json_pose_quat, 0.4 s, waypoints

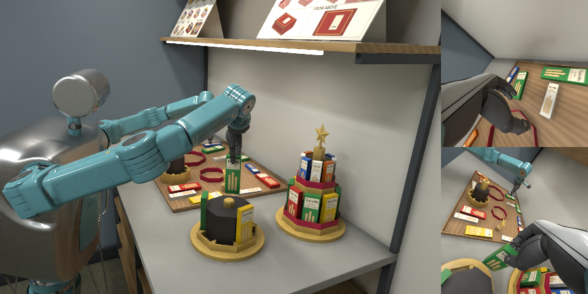R 615 -34 228, 0 0 -100, 19 98 0, 11, tips 16 33 125, 21 59 126, 4 59 126. L 553 529 110, 2 -7 -100, -5 -100 7, 61, tips 15 -9 124, 21 -85 126, 4 -85 125. Base. Camera 527 -943 568, 5 95 -32, 100 -4 3
{"right": {"position": [0.615, -0.034, 0.228], "rotation": [0.001, 0.095, 0.995, 0.001], "gripper": 0.011, "thumb": [0.016, 0.033, 0.125], "index": [0.021, 0.059, 0.126], "middle": [0.004, 0.059, 0.126]}, "left": {"position": [0.553, 0.529, 0.110], "rotation": [0.036, 0.999, -0.023, 0.013], "gripper": 0.061, "thumb": [0.015, -0.009, 0.124], "index": [0.021, -0.085, 0.126], "middle": [0.004, -0.085, 0.125]}, "base": [0.000, 0.000, 0.000]}

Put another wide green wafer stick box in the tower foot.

{"right": {"gripper": 0.000, "thumb": [0.017, 0.044, 0.122], "index": [0.021, 0.052, 0.123], "middle": [0.004, 0.056, 0.124]}, "left": {"position": [0.556, 0.601, 0.090], "rotation": [-0.013, 0.979, 0.194, 0.056], "gripper": 0.062, "thumb": [0.015, -0.008, 0.124]}}
